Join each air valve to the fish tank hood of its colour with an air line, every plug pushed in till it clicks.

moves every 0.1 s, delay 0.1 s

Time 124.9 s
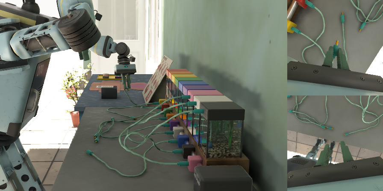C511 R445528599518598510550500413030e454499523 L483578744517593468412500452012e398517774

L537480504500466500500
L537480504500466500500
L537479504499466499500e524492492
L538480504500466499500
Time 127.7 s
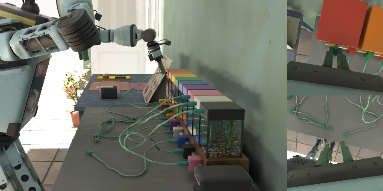C511 R444528599518598510550500413030e454499523 L529560750537593502506500400012e432511756

L516499501501500492500
L517499501500500494500
L516498501500500496500
L512499501500500497500
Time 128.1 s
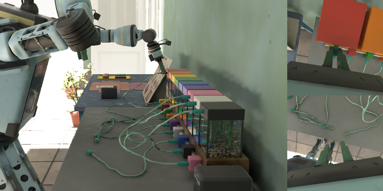C511 R443528599519598510550500413030e454499523 L529560750537593502505500400012e432511756

L508499501501500497500
L507499500
L508499500500500497500
hold
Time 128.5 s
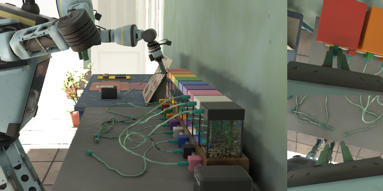C511 R444528599518598510550500413030e454499523 L529560750537593502505500400012e432511757

hold
R504508513500496499500e503494506 L504500500500500499500
R507517526501492498500e508496515 L501500500500500500518
R508526539502488498500e516507528 L500500499
